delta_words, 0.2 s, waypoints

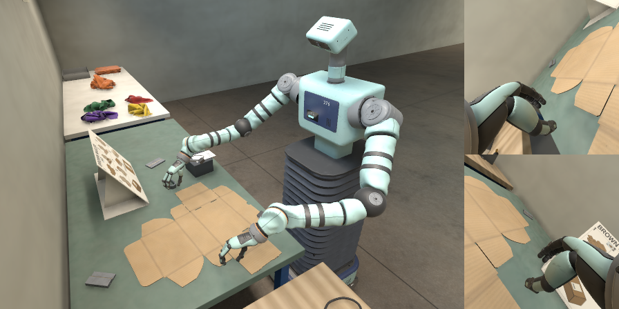R -291 714 984, -17 96 -20, -66 -26 -70, 43, tips 13 12 105, 18 68 105, 3 68 105. L -29 722 584, -27 96 -8, 91 28 29, 36, tips 13 -17 104, 18 -65 105, 3 -67 105. Base. Camera 1576, -2 50 87, 100 4 0

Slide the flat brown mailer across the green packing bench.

R left 26 down 7 near 10 tipnear 1 ccw 2 tipleft 3 close 2t500502500i500498500m500498500 L right 1 down 1 near 1 tipaway 0 open 7t500506500i500497500m500500500 B500500500
